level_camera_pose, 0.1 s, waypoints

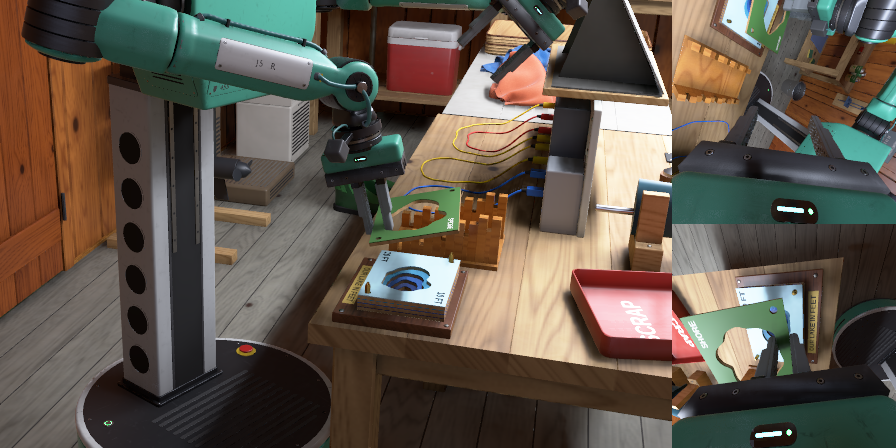R 78 484 1242, 26 97 -2, -95 26 15, 17. L 238 277 1440, -69 72 -8, -72 -69 -7, 70. Base. Camera 612, 1 37 93, 100 -4 0
R520621561526597498405526515017 L560569610431572492428431493070 B500500500

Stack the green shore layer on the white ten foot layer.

R519632560502600499403502525000 L560569611431572493428431493070
